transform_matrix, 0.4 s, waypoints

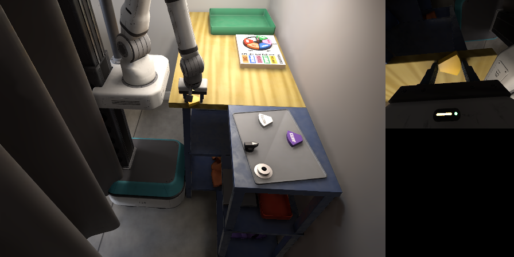R 316 -113 877, 0 34 -94, -100 0 0, 57. Base. Camera 365 -912 1517, -5 70 -72, 100 6 0
matrix: 0.002 -1.000 0.004 0.316 -0.940 -0.001 0.342 -0.113 -0.342 -0.005 -0.940 0.877; gripper: 0.057
base: 0.000 0.000 0.000

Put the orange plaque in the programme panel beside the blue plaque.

matrix: 0.002 -1.000 0.003 0.316 -0.942 -0.001 0.335 -0.117 -0.335 -0.004 -0.942 0.884; gripper: 0.061
base: 0.001 0.000 0.001
